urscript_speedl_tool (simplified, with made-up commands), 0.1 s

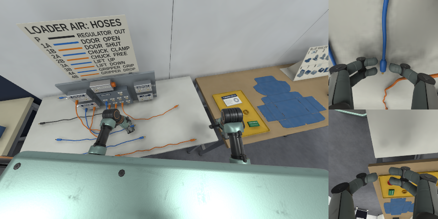R 357 665 233, 25 97 4, -16 0 99, 22, tips 0 -20 129, 12 19 130, -12 19 130. L -245 779 305, 23 97 9, -36 0 93, 22, tips 0 20 129, 12 -19 131, -12 -19 131. Base. Camera 787, 0 86 50, 100 0 0

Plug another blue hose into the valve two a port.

right: speedl(in_tool([0.000, 0.000, 0.000, 0.00, 0.00, 0.00]), a=5)
right: rq_move(210)
right: set_thumb([0.000, 0.000, 0.000])
right: set_index([0.000, 0.000, 0.000])
right: set_middle([0.000, 0.000, 0.000])
left: speedl(in_tool([0.008, -0.007, 0.013, 0.00, 0.00, 0.00]), a=5)
left: rq_move(210)
left: set_thumb([0.000, 0.000, 0.000])
left: set_index([0.000, 0.000, 0.000])
left: set_middle([0.000, 0.000, 0.000])
set_base([0.000, 0.000, 0.00])
